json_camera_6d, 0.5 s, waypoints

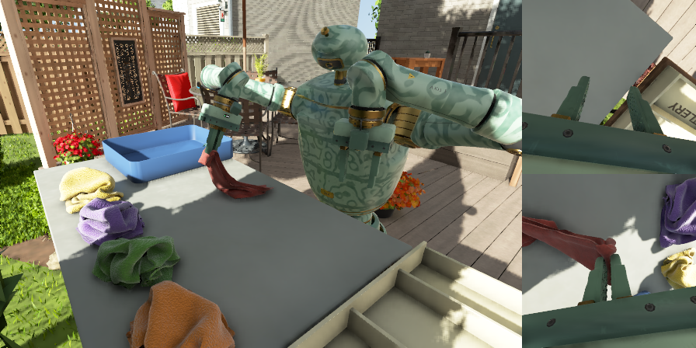R -144 -68 868, -31 94 14, -71 -13 -69, 7. L 206 10 646, -1 92 39, 86 21 -47, 50. Base. Camera 1232, 1 -92 -39
{"right": {"position": [-0.144, -0.068, 0.868], "rotation": [0.633, 0.315, -0.707, -0.708, -0.134, -0.693], "gripper": 0.007}, "left": {"position": [0.206, 0.010, 0.646], "rotation": [0.511, -0.334, 0.792, 0.859, 0.210, -0.466], "gripper": 0.050}, "base": [0.000, 0.000, 0.000]}

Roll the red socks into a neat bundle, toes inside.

{"right": {"position": [-0.191, -0.004, 0.858], "rotation": [0.633, 0.314, -0.708, -0.748, 0.010, -0.664], "gripper": 0.007}, "left": {"position": [0.206, 0.010, 0.646], "rotation": [0.511, -0.335, 0.792, 0.859, 0.210, -0.466], "gripper": 0.050}, "base": [0.000, 0.000, 0.000]}
